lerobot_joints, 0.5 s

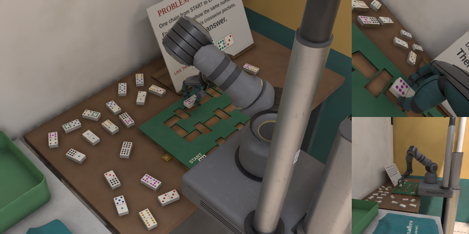R joints -33 50 -59 135 -55 -51 61, 417 -110 51, 0 0 -100, 100 -1 0, 22, tips 13 22 104, 17 57 105, 3 57 105. Torso joints 584. Base. Camera -298 670 1017, 51 -50 -70, -70 -71 0
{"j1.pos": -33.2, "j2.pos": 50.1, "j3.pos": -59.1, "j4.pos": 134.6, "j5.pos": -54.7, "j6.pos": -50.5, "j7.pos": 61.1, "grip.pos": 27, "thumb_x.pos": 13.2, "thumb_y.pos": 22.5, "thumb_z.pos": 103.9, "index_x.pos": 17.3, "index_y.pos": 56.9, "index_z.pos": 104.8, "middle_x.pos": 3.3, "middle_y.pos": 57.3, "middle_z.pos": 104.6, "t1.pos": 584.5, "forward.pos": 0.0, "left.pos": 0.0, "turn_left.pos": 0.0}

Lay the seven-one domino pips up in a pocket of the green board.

{"j1.pos": -31.8, "j2.pos": 52.6, "j3.pos": -56.8, "j4.pos": 133.9, "j5.pos": -51.3, "j6.pos": -51.3, "j7.pos": 59.3, "grip.pos": 9, "thumb_x.pos": 13.2, "thumb_y.pos": 38.5, "thumb_z.pos": 98.9, "index_x.pos": 17.0, "index_y.pos": 46.4, "index_z.pos": 101.9, "middle_x.pos": 3.5, "middle_y.pos": 52.1, "middle_z.pos": 103.0, "t1.pos": 584.5, "forward.pos": 0.3, "left.pos": 0.0, "turn_left.pos": 0.0}
